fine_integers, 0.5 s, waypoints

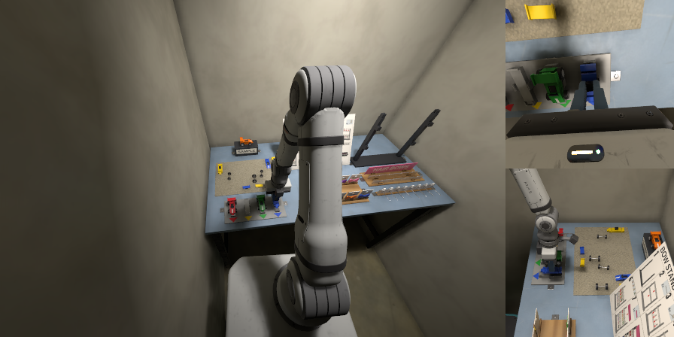R 446 11 855, -1 0 -100, 7 -100 0, 11. Base. Head -3 48. Camera 3 146 1563, 67 -3 -74, -5 -100 0
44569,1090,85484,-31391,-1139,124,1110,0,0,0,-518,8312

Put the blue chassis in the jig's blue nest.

44163,875,84949,-31407,-1135,142,11,-4,0,0,-516,8308
